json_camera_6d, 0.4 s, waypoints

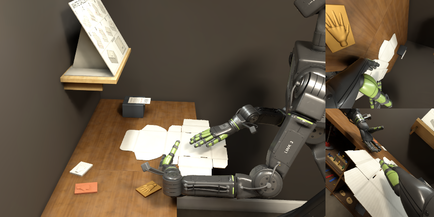R 217 185 1476, -29 89 35, -93 -18 -31, 28, tips 56 104 74, 26 139 102, 4 153 102, -18 145 97, -40 121 88. L 33 163 1313, 27 -69 67, 38 -56 -74, 96, tips 15 12 123, 21 -106 124, 4 -106 125, -13 -107 122, -28 -104 102. Base. Camera 1593, 3 -91 -42
{"right": {"position": [0.217, 0.185, 1.476], "rotation": [0.213, 0.415, -0.885, -0.933, -0.183, -0.310], "gripper": 0.028, "thumb": [0.056, 0.104, 0.074], "index": [0.026, 0.139, 0.102], "middle": [0.004, 0.153, 0.102], "ring": [-0.018, 0.145, 0.097], "little": [-0.040, 0.121, 0.088]}, "left": {"position": [0.033, 0.163, 1.313], "rotation": [-0.884, -0.454, -0.109, 0.378, -0.559, -0.738], "gripper": 0.096, "thumb": [0.015, 0.012, 0.123], "index": [0.021, -0.106, 0.124], "middle": [0.004, -0.106, 0.125], "ring": [-0.013, -0.107, 0.122], "little": [-0.028, -0.104, 0.102]}, "base": [0.000, 0.000, 0.000]}

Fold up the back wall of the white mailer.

{"right": {"position": [0.217, 0.235, 1.499], "rotation": [0.211, 0.419, -0.883, -0.933, -0.182, -0.309], "gripper": 0.028, "thumb": [0.056, 0.104, 0.074], "index": [0.027, 0.143, 0.097], "middle": [0.004, 0.153, 0.103], "ring": [-0.018, 0.145, 0.097], "little": [-0.040, 0.122, 0.086]}, "left": {"position": [0.034, 0.163, 1.313], "rotation": [-0.883, -0.456, -0.108, 0.379, -0.560, -0.736], "gripper": 0.096, "thumb": [0.015, 0.012, 0.123], "index": [0.021, -0.106, 0.124], "middle": [0.004, -0.107, 0.125], "ring": [-0.013, -0.107, 0.122], "little": [-0.028, -0.104, 0.102]}, "base": [0.000, 0.000, 0.000]}
